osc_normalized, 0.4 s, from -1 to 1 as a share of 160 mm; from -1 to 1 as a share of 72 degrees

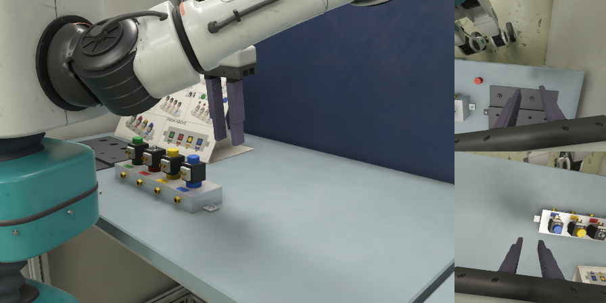R 350 -235 137, 14 -4 -99, 34 94 1, 36. L 391 311 107, 0 1 -100, 10 99 1, 43. Base. Camera -366 -581 339, 86 42 -28, 44 -90 1

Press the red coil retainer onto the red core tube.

[0.023, -0.583, 0.046, 0.016, 0.041, 0.002, 0.44, -0.133, -0.525, -0.152, 0.001, 0.001, 0.055, 0.32, 0.000, 0.000, 0.000]
